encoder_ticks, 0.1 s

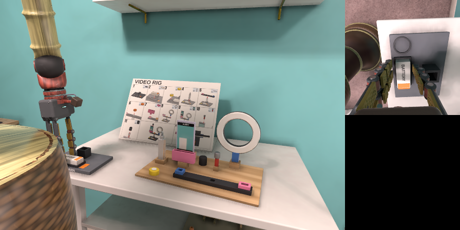R joints -22 14 45 104 -18 20 -49, 431 133 849, 0 -12 -99, 100 -3 1, 44. Torso joints 279. Camera -148 -388 1142, 94 27 -22, 28 -96 3
1793,2203,2560,3231,1840,2280,1495,44,279

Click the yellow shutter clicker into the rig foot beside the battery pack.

1795,2192,2555,3239,1848,2287,1496,44,279
